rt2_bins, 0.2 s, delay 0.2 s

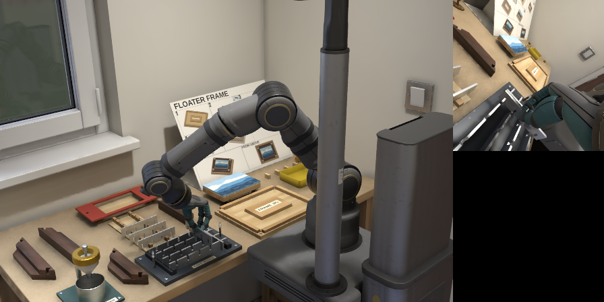R 297 242 68, 0 -5 -100, 4 -100 5, 0, tips 12 34 104, 17 46 105, 3 46 105. Base. Camera -700 928 749, 73 -58 -36, -63 -77 -4

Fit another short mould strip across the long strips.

0 128 128 122 128 128 129 255 128 128 128 128 128 128 128 128 128 128 128 128
